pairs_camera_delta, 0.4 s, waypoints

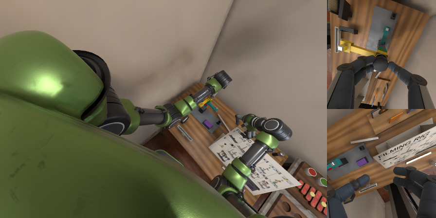R 465 121 728, 8 43 90, 32 84 -43, 46, tips 0 -32 129, 12 31 131, -12 31 131. L 358 -109 861, 0 43 90, 64 -69 33, 27, tips 0 22 145, 12 -22 146, -12 -22 146. Base. Camera 1029, 0 -43 -90

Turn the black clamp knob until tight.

R: position x=+0 y=+0 z=+0 grip=-1 thumb thumb_x=+0 thumb_y=-1 thumb_z=+0 index index_x=+0 index_y=+0 index_z=+0 middle middle_x=+0 middle_y=-1 middle_z=+0 | L: position x=-1 y=-6 z=-11 rotation rx=-0.5 ry=-10.7 rz=-21.9 grip=+9 thumb thumb_x=+0 thumb_y=+5 thumb_z=+0 index index_x=+0 index_y=-4 index_z=+0 middle middle_x=+0 middle_y=-5 middle_z=+0 | base forward=+0 left=+0 turn_left=+0.0
